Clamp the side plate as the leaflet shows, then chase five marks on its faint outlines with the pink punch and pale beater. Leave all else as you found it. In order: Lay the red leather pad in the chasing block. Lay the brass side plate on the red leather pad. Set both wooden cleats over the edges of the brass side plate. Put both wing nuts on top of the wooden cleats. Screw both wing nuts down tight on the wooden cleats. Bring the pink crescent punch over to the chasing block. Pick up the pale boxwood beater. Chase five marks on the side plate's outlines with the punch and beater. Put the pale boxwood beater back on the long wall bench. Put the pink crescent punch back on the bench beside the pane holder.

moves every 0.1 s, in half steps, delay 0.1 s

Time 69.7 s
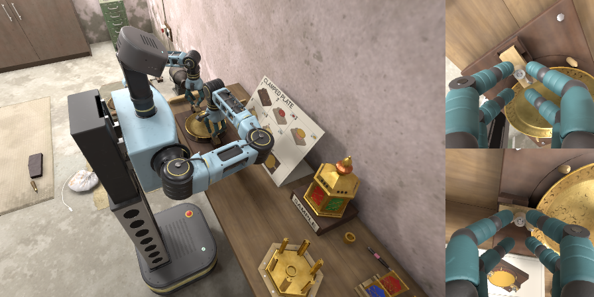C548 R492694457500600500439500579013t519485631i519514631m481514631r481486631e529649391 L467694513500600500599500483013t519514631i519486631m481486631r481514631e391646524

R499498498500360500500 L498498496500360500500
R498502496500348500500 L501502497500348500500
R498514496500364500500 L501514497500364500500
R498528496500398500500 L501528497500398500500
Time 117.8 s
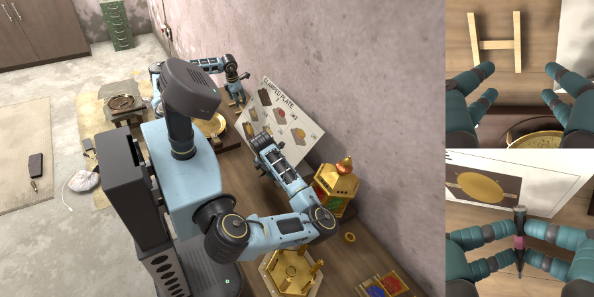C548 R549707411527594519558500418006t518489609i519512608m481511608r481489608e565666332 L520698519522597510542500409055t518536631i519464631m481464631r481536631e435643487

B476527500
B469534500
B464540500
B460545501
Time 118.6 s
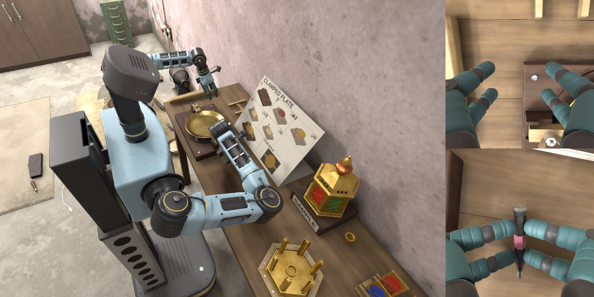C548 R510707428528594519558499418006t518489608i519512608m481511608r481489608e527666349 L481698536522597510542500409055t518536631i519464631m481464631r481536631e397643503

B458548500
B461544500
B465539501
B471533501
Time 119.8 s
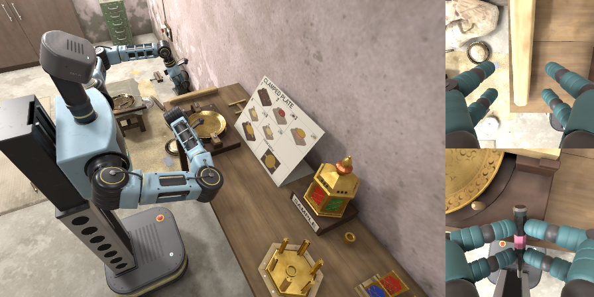C548 R471707445527594519558500418006t519490608i519512608m481511609r481489609e487666366 L441698553522597510542500409055t518536631i519464631m481464631r481536631e357643521

hold
hold
hold
R521506505 L517520503
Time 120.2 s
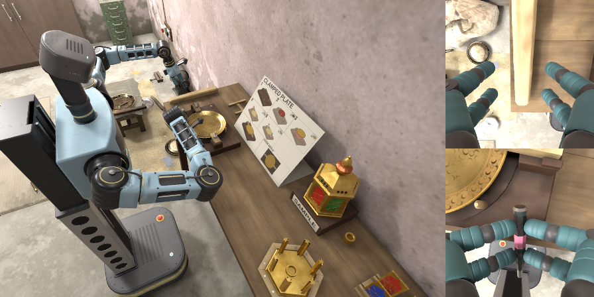C548 R470707445528594519558499419006t519490608i519512608m481511609r481489609e487666366 L441698554522597510542500409055t518536631i519464631m481464631r481536631e357643521

R542514512 L534542510
R559520519501498502500 L549562513
R564522519t500504498m500493496r500506496 L554568513500502500500
R550520515 L548566511
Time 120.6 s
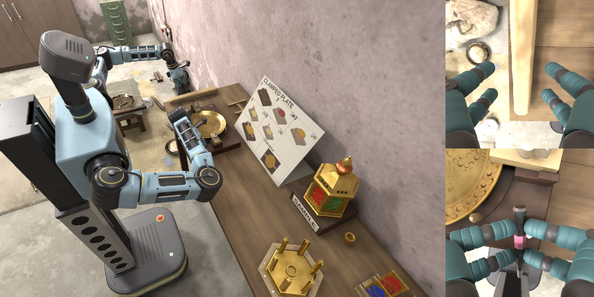C548 R475709447527594519558499419006t519490608i519512608m481511609r481489609e487666366 L445703555522597510542500409055t518536631i519464631m481464631r481536631e361643522

R531518509500500500500 L538560508
R513514504 L521554503
R505512502t500503498i500494496m500495497r500505497 L511548499t500495500i500505500m500505500r500495500
Rt500501499i500498499m500498499r500502499 L504536498
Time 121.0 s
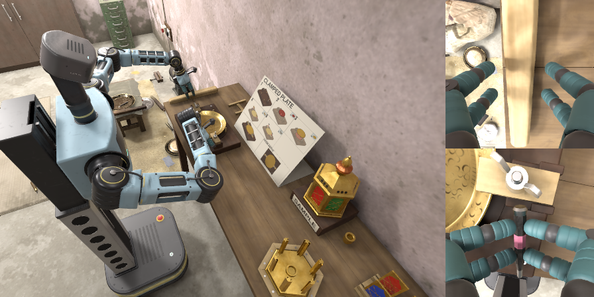C548 R482712450527595519558500419006t519489608i519512608m481511609r481489609e487667366 L452713557521597509541500409055t518536631i519464631m481464631r481536631e370645523

R499504498t500499500i500501500m500501500r500499500 L501524497t500495500i500505500m500505500r500495500
Rt500497500i500503500m500503500r500497500 L499512498t500495500i500505500m500505500r500495500
Rt500496500i500504500m500504500r500496500 Lt500495500i500505500m500505500r500495500
Lt500495500i500505500m500505500r500495500
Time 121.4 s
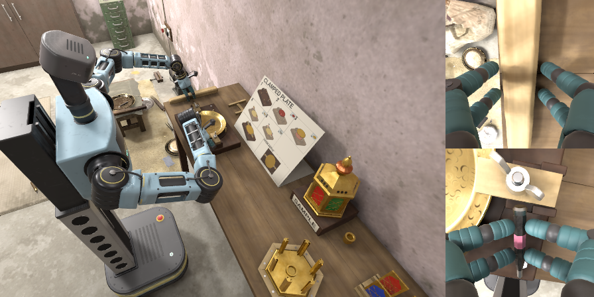C548 R482713450527595519558500419010t519488609i519513609m481513609r481487609e487667366 L452718557522597510541500409045t518530631i519469631m481469631r481531631e371646523

Ri500502500 Lt500494500i500505500m500505500r500495500
Rt500499500 Lt500497500i500502500m500505500r500495500
Rt500499500m500501500r500499500 Lt500500499i500500499m500505500r500495500
L498494496t500493498i500509498m500509498r500491498
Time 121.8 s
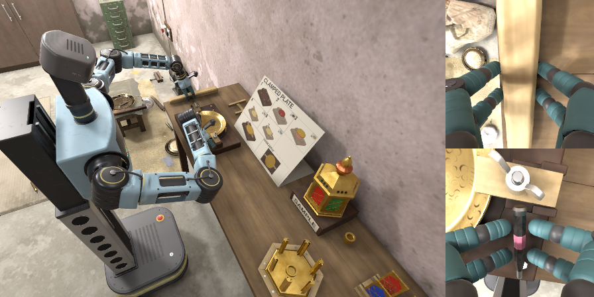C548 R482713450527595519558500419016t519484609i519516609m481516609r481484609e487667366 L452719557522597510541500409038t518527631i519472631m481474632r481525631e371646523

L498490496t500479493i500530489m500528489r500472489
L499480498t500468486i500545476m500543475r500457475
L499466498t500466483i500548470m500548469r500454470
L498450496i500548470
L500438496
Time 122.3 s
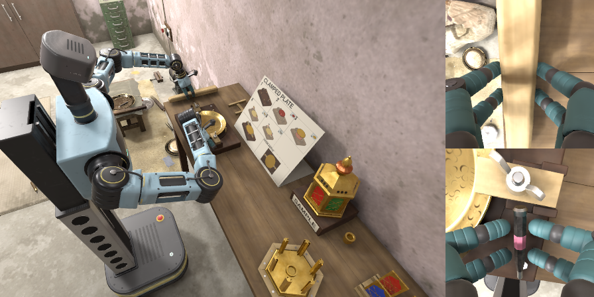C548 R482713450527595519558500419016t519484609i519516609m481516609r481484609e487667366 L452716557522597510541500409033t518523630i519474631m481476631r481523631e371646523

L500446496
hold
L499484498
hold
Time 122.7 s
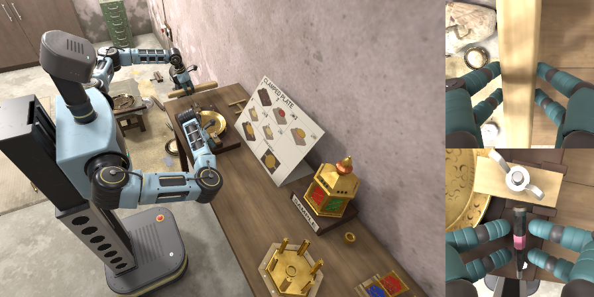C548 R482713450527595519558500419016t519484609i519516609m481516609r481483609e487667366 L452709557522597510541500409033t518523630i519474631m481476631r481523631e369644523

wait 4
R500498496
hold
R499498494
hold
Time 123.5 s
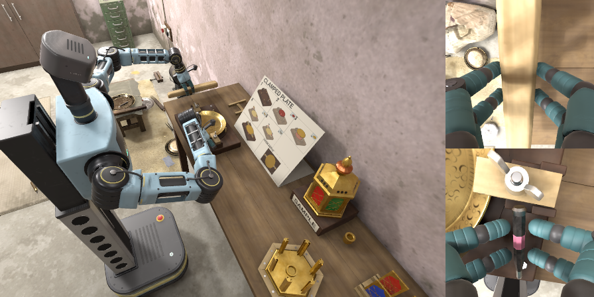C548 R482713450527595519558500419016t519484609i519516609m481516609r481483609e487667365 L452709557522597510541500409033t518523630i519474631m481476631r481523631e369644523

hold
hold
R497502499
R497506499501502502500t500505500i500495500m500495500r500505500
R496508497
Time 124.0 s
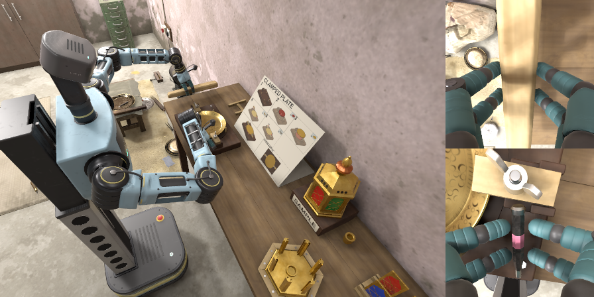C548 R482713450527595519558500419016t519484609i519516609m481516609r481484609e487667365 L452709557522597510541500409033t518523630i519474631m481476631r481523631e369644523

R496506497t500505500m500495500r500505500
R498504496m500495500r500505500
Rt500503498i500496497m500495497r500505497 L498492492502502499500
Rt500508493i500486489m500487489r500513489 L490470471502516499500
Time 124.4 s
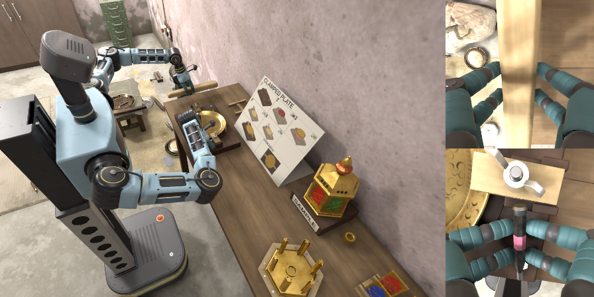C548 R482714450526595519558500418008t519488609i519513609m481512610r481488610e487668365 L452709557522597510541500409033t518523630i519474631m481476631r481523631e369644523

Rt500513488i500480481m500480480r500519480 L482444446502532499500
Rt500514488i500479480m500479479r500520479 L476424425502546499500
Rt500513489i500480481r500520481 L472416413500552500500
R498494496m500480481r500519482 L471412412499554498500
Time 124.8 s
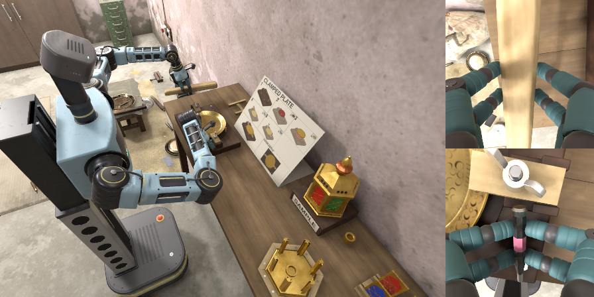C548 R482715450526595519558500418005t519490607i519510607m481510608r481490607e487668365 L450701549523597507525501403033t518523630i519474631m481476631r481523631e364643523

R496488497 L471412412500556500500
R490478494e504486504 L471414412500556500500
R484468490 L471412412500556500500
R480454488 L471412412498556501500
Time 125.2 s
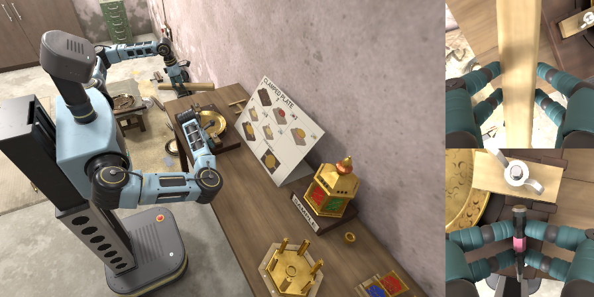C548 R481713449526595519558500418005t519490607i519510607m481510608r481490607e487667365 L445688536525597500496501400033t518523630i519474631m481476631r481523630e358642521

R478440496503498496500 L471412412498556501500
R477432525516488478500 L471414412498554501500
R473432563532476457500e495488530 L471414412500554500500
R472438590549466442500e484516530 L471412412499556498500
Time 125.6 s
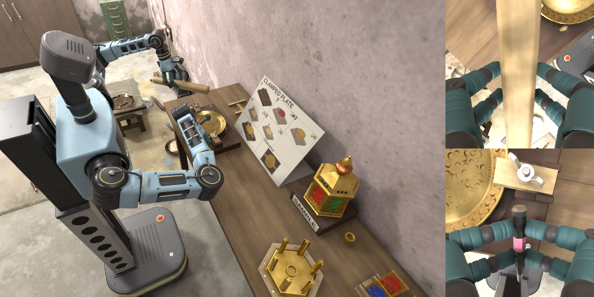C548 R478704451531592524560500420005t519490607i519510607m481510608r481490607e488664366 L441674522523597493467501406033t518523630i519474631m481476631r481523630e355641520

R472446604560462436500e472548525 L473416415499554498500
R472456608566460435500e463576512 L479438437500540500500
R473466610571462437500e452596502 L487464462t500468485i500548469m500547468
R472480613576472437500e434610507
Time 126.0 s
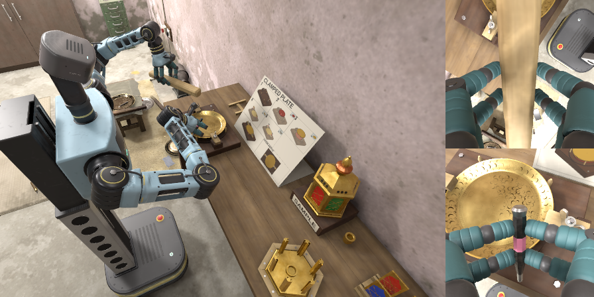C548 R475695468550566557575501434005t519490607i519510607m481510608r481490607e484669371 L437663510521597487443502418033t518523630i519474631m481476631r481523630e355640520

R470490614577480439500e413616515
R472500599570490447500e403608520
R473508579556494456500e404588519 L498496496497500499500
R479510547537496470500e430558513
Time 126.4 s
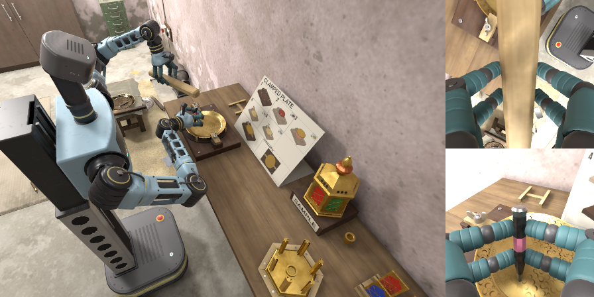C548 R471692487557522579581501441004t519490607i519510607m481510608r481490607e473686373 L437662509520597487441501419033t518523630i519474631m481476631r481523630e356639521

hold
hold
hold
hold
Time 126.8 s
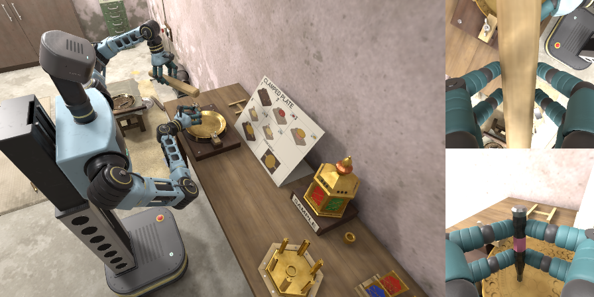C548 R469693491557507582582500443004t519490607i519510607m481510608r481490607e464693374 L437662509520597486441500419033t518523630i519474631m481476631r481523630e356639521

R499500498
R499502498
R500514500500496500500e490510494 L500496496
R503526501500494500500e481518489
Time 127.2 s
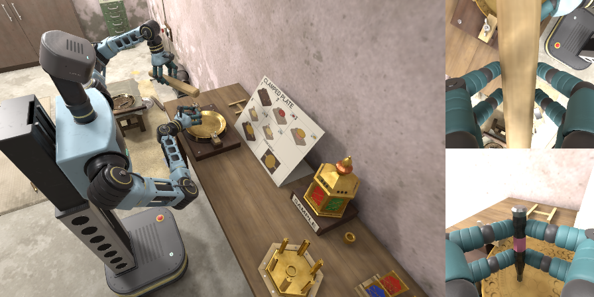C548 R469694491557507582582500443004t519490607i519510607m481510608r481490607e464693374 L437662509520597486441500419033t518523630i519474631m481476631r481523630e356639521

R503532501500494500500e476524488
R502528499e477522489 L500496496
R499518498
L501520497
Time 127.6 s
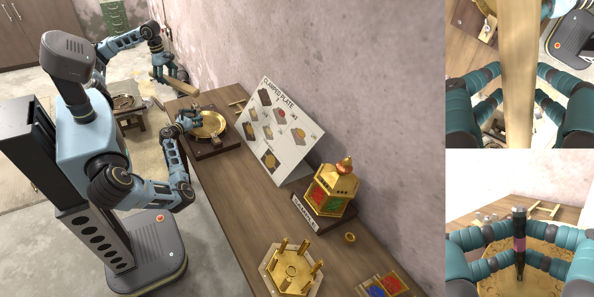C548 R470698492555507583584500445004t519490607i519510607m481510608r481490607e461696372 L437662509520597486441500419033t518523630i519474631m481476631r481523630e356639521

Rt500512491m500480480 L502642499
L502734499
L497604499
L494398496
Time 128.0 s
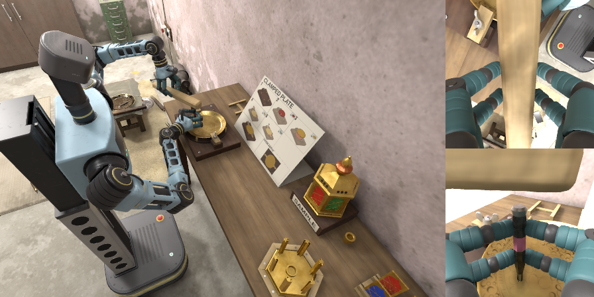C548 R470698492555507584584500445005t519490607i519510607m481510608r481490607e460697372 L438684509520597486442500419033t518523630i519474631m481476631r481523631e353642520

R500498496 L493312495504500504500e552470514
R501492497e489506501 L497354495510500511500e559466515
R505490509e477510507 L501432506508500512500
R505492520e468514516 L505474518
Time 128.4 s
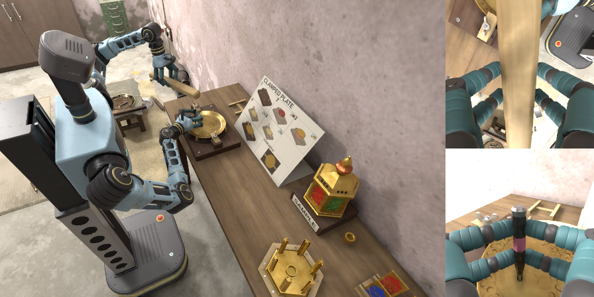C548 R470698492555508583584500445004t519490607i519510607m481510608r481490607e460697372 L438663509517598488442500419033t518523630i519474631m481476631r481523630e357639521

R505502518e467514514 L505490518
R501510511e471514508
R501512502
hold
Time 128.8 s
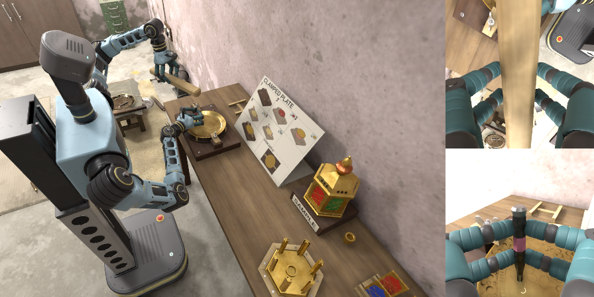C548 R471698495555507583584500445005t519490607i519510607m481510608r481490607e455699374 L438661512515598489442500419033t518523630i519474631m481476631r481523630e360637521

L499496498
hold
hold
hold
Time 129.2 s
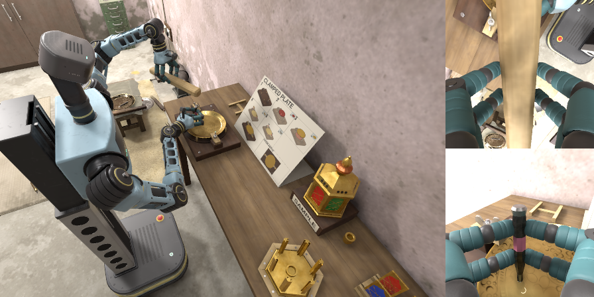C548 R471698495554507584584500445005t519490607i519510607m481510608r481490607e454700374 L438661512515598489442500419033t518523630i519474631m481476631r481523630e360637522

R500500496 L500504496497498495500
R499496494e489506496 L499508494494498492500
R501500493e482510496 L497508495494498492500
R500506496e478512496
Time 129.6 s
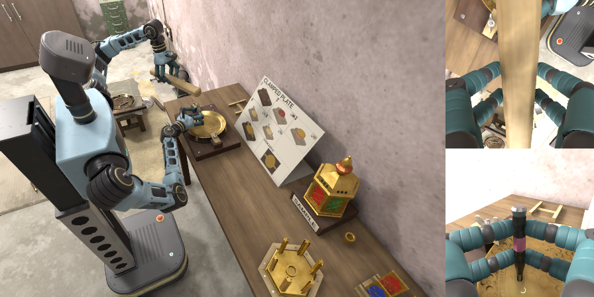C548 R471698495554508583584500445005t519490607i519510607m481510608r481490607e454700374 L439662512517598488442500418033t518523630i519474631m481476631r481523630e359638521

R500508496e483508497
L500522496
L504642500
L503736501
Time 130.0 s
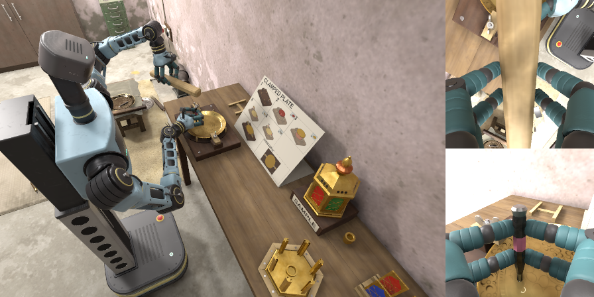C548 R471698495555507584584500445005t519490607i519510607m481510608r481490607e451701373 L438665511519597487443500418033t518523630i519474631m481476631r481523630e357639521

L497606499
R500506496 L494398496
R500498496 L493314495504500504500
R501492497e490504503 L497354495507500510500
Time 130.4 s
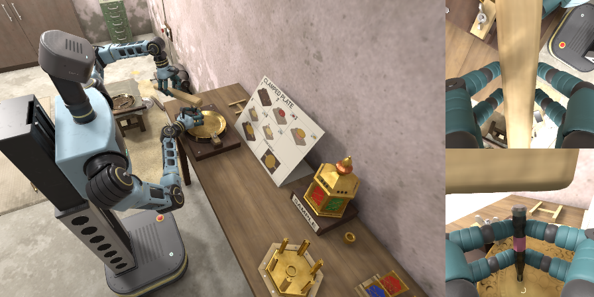C548 R471698495555507583584500445004t519490607i519510607m481510608r481490607e451701373 L439675512519597487443500418033t518523630i519474631m481476631r481523631e353642520

R505492511 L502432508507500510500
R508492525 L507474523
R505500524 L507490523
R503510514
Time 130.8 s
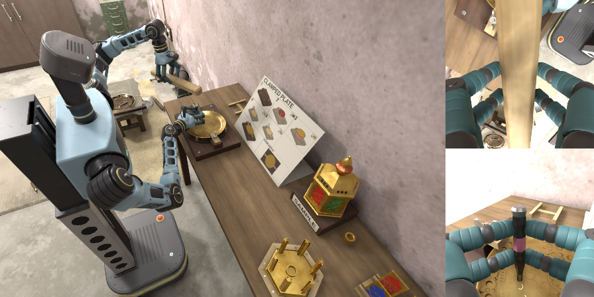C548 R472697497555507583584500445005t519490607i519510607m481510608r481490607e450701375 L439663514515598490443500418033t518523630i519474631m481476631r481523631e360638522

hold
L501518497
L502640499m500547467
L500734500
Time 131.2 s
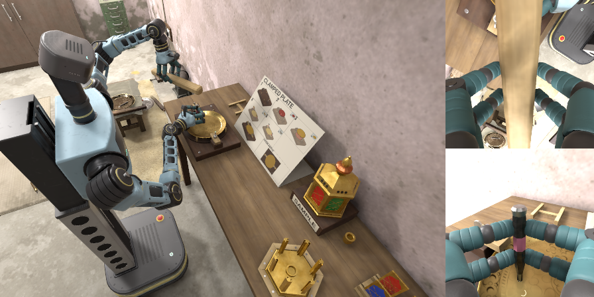C548 R472698499555507583584500445004t519490607i519510607m481510608r481490607e449701377 L440664515515598490443500418033t518523630i519474631m481476631r481523631e361638522

L497606499t501469486
L494398496500500500500e521480503
R500500496 L495314494505502506500e546458506
R503492492 L499354489510502511500e554460509
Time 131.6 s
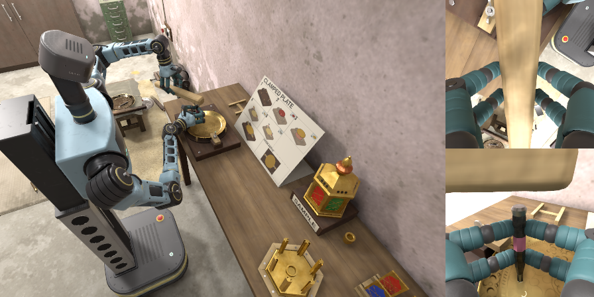C548 R472698499555507583584500445005t519490607i519510607m481510608r481490607e449701377 L440675516515598490443500418033t519524630i519475631m481476631r481523631e357641521

R511490481e500510487 L508432480
R520492470e494516474 L519474470505500506500
R519502470e485516474 L519488470
R512510478e478514484 L511494477
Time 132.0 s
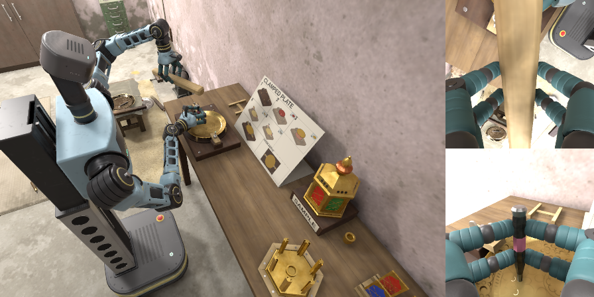C548 R474697496555508583584500445005t519490607i519510607m481510608r481490607e449702375 L442662513510599493443500418033t519524630i519474631m481476631r481523631e365636522

R504512489500500500500
R500508496 L500520496
L502642499
Rm500480479 L502734499
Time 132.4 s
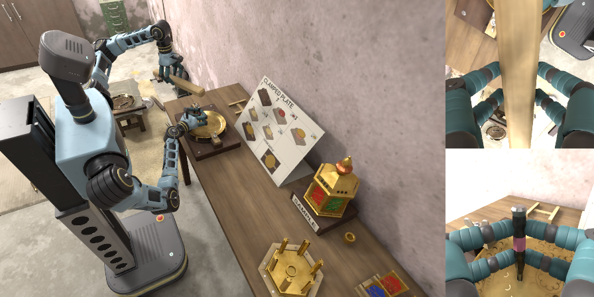C548 R475698495554507584584500445004t519490607i519510607m481510608r481490607e447703373 L443664511510599494443501418033t519524630i519475631m481476631r481523631e367635522

L499606498
L495398498500500500500
R500500496 L495314494504500504500
R501492497 L499354494507502510500e553458502
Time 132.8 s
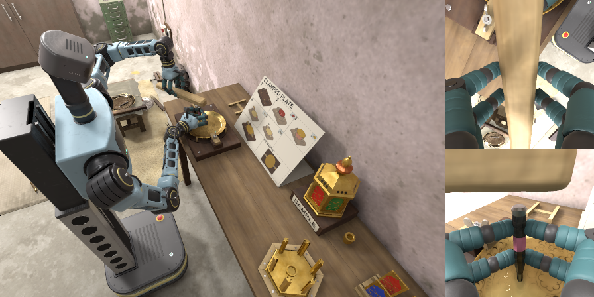C548 R475698495554508584584500445005t519490607i519510607m481510608r481490607e447703373 L443674512510599494443500418033t519524630i519475631m481477630r481523631e363640522

R508492507 L506432504505502511500
R513492518e514486520 L513474518
R513502518e514486520 L511490517502500504500
R507510510e510490511 L507494510
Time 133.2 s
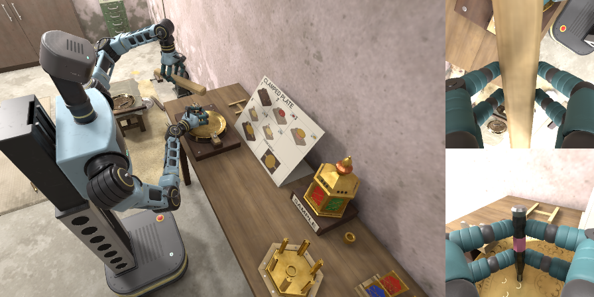C548 R477697497555508583584500445005t519490607i519510607m481510608r481490607e447703374 L444662513505600496443500418033t519524630i519475631m481477630r481523631e370635523

hold
hold
hold
hold
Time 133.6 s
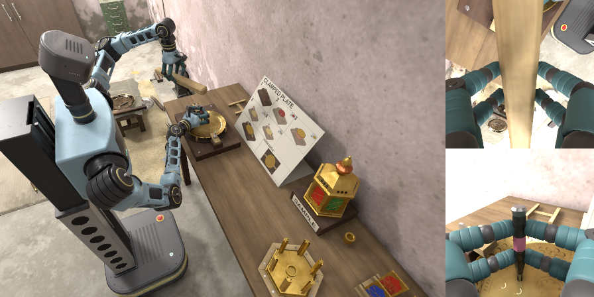C548 R477698498554508584584500445005t519490607i519510607m481510608r481490607e449701375 L445661514504600497443500418033t519524630i519475631m481477630r481523631e372634523

hold
hold
hold
L501498497t499469486m500546468r500454469
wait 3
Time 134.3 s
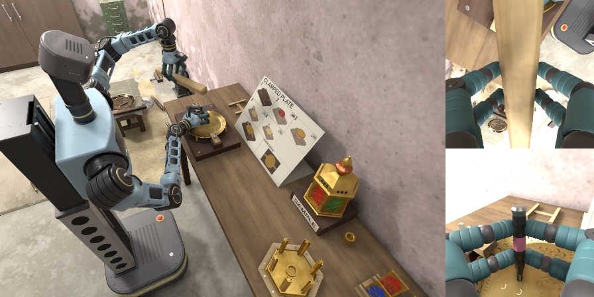C548 R477698498554508584584500446005t519490607i519510607m481510608r481490607e449701375 L445662514504600497443500418033t518524630i519475631m481477631r481523631e372634523

L499522498
L502642499
L501734497
L499604498
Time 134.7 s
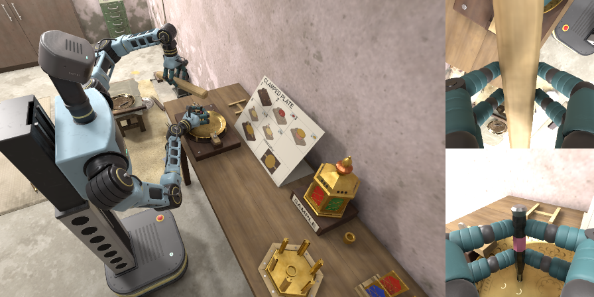C548 R477698498554508584584500446005t519490607i519510607m481510608r481490607e449701375 L446672514504600497443500418033t518524630i519475631m481476631r481523631e371636523

L494398496e513474498
R500498496 L495314494
R497484495 L495356491
R487456496
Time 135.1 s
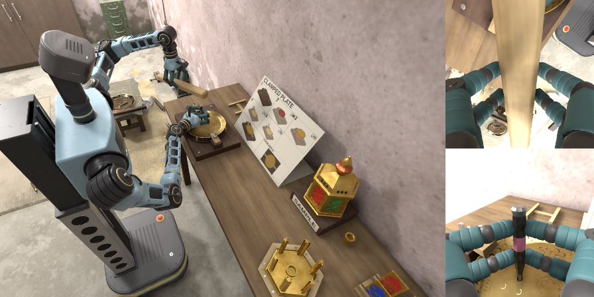C548 R477698498554508584584500445005t519490607i519510607m481510608r481490607e449701375 L445666514505600497443500418033t518524630i519475630m481477630r481523631e370636523

R477430498
R476436497
hold
R493482495
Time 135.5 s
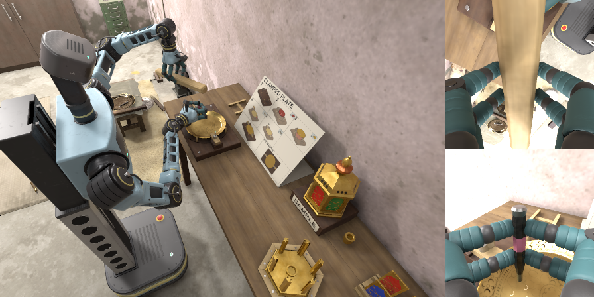C548 R474690498554508583584500445005t519490607i519510607m481510608r481490607e449701376 L445662514504600497443500418033t518524630i519475630m481477630r481523631e372634523

Re508496503
hold
hold
hold
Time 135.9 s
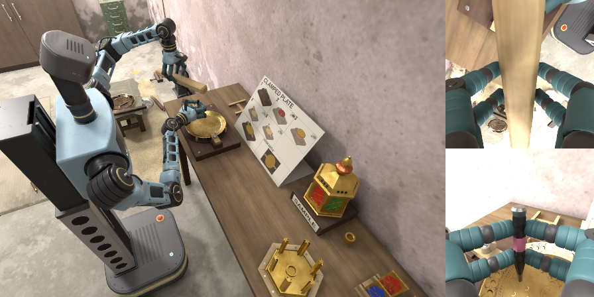C548 R474688497555508583584500445005t519490607i519510607m481510608r481490607e449701377 L445662514504600497443500418033t518524630i519475630m481477630r481523631e372634523

hold
hold
R514494453487500509500 L463504525502486499500
R527488408473502518500e543504443 L426512553501474497500
R537484369462500526500e560500423 L397516575501464497500
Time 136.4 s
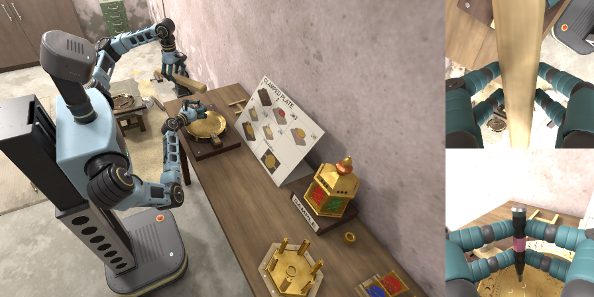C548 R475688494555512583584500445005t519490607i519510607m481510608r481490607e450701376 L443662516504600497445500416033t518524630i519475630m481477630r481523631e371634523

R537484356456500529500e564492423 L384518581499460498500
R537484351453498531500e560486427 L381520585500460500500
R539486350453498531500e555482436 L380520585500460500500
R540486352451498531500e553478444 L380520587500460500500
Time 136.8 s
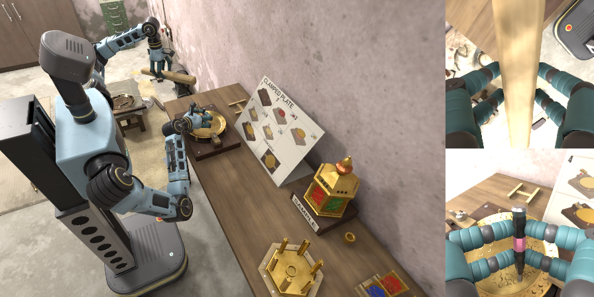C548 R482687472551538577583500445004t519490607i519510607m481510608r481490607e460701363 L425666529506600498464500407033t518524630i519475630m481477630r481523631e354640520

R539486350451500531500e549474451 L380520585500458500500
R539484350451500531500e545470457 L380520585500458500500
R541484350453500531500e543468460 L380520585500458500500
R541484351453500531500e544464462 L380520585502458499500e443506462
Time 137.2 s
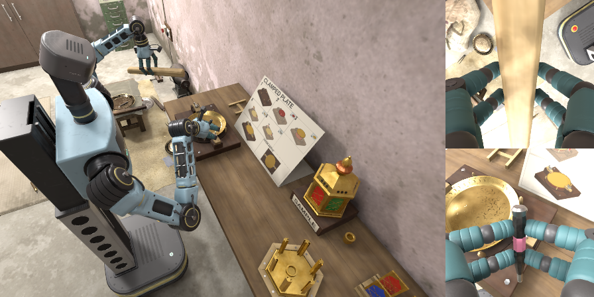C548 R488685449542564564584500445004t519490607i519510607m481510608r481490607e467697354 L406669544507600499486500401033t518524630i519475630m481477630r481523631e341645514

R541484351451500531500e557446449 L380522587503458501500e447488462
R541486351451500531500e568426430 L379520588503458501500e454478467
R543484350451500531500e570408413 L379518588503458501500
R545486350451502531500e563396403 L379518588502458499500
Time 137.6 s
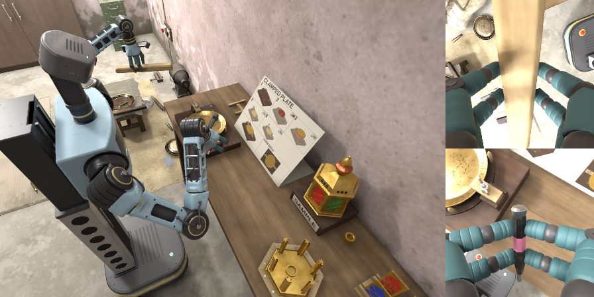C548 R495684426529584545584500446004t519490607i519510607m481510608r481490607e475690345 L388673558507600500509500400033t518524630i519475630m481477630r481523631e332645508

R545484350451502531500e550390399 L380518587502458499500
R544484352454502532500e535386400 L380520587502458499500
R543484355454502532500e520390407 L385518583502460499500
R542486360457502531500e510396421 L415512558503472501500
